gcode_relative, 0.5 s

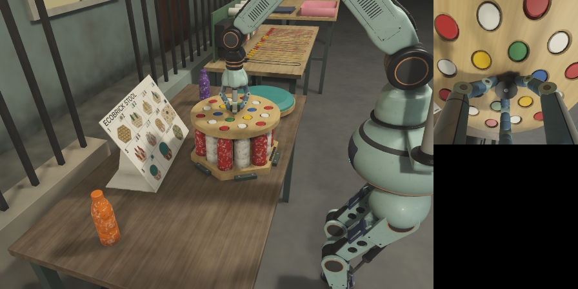R 499 6 208, 0 0 -100, -98 21 0, 35, tips 0 -25 147, 22 13 147, -23 12 147. Base. Camera 186 1024 724, 30 -79 -54, -94 -34 -4

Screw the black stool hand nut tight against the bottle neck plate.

G91 G1 X0.1 Y0.2 Z0.5 A-0.3 B-0.4 C-3.9 S17.5
M100 (thumb) 0.0 12.5 -4.5
M100 (index) -11.9 -7.9 -6.3
M100 (middle) 15.0 -8.1 -7.3
